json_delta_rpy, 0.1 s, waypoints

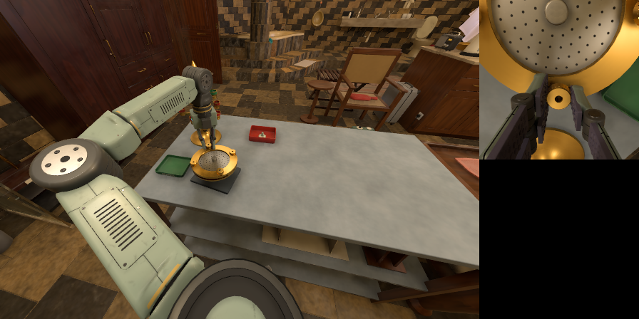R 759 96 118, 0 1 -100, -32 95 1, 23. Base. Head -3 44. Camera 238 -4 525, 72 -4 -69, -5 -100 0

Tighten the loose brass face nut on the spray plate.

{"arm": {"position": {"x": 0.7, "y": -0.2, "z": 1.3}, "rotation": {"roll": 0.0, "pitch": 0.0, "yaw": -29.9}, "grip": 0.00}, "head": {"pan": -0.1, "tilt": 0.0}}
